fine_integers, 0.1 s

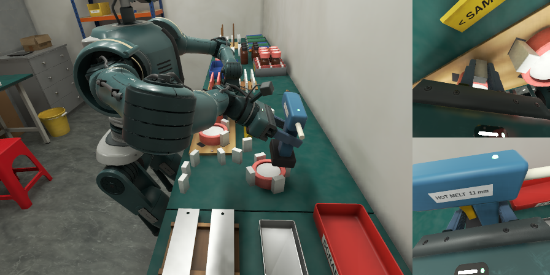R 476 -203 177, 87 -1 -49, -1 -100 0, 58. L 299 171 40, -11 11 -99, -71 -71 0, 25. Base. Camera 330 -745 513, -12 84 -52, 99 9 -8
47619,-20294,17678,27073,-118,15757,5773,29880,17066,4027,-28416,11725,2295,2458,0,0,0

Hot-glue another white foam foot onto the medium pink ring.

47577,-20279,17771,27074,-153,15803,5523,29750,17126,4128,-28435,11714,2284,2325,9,0,0
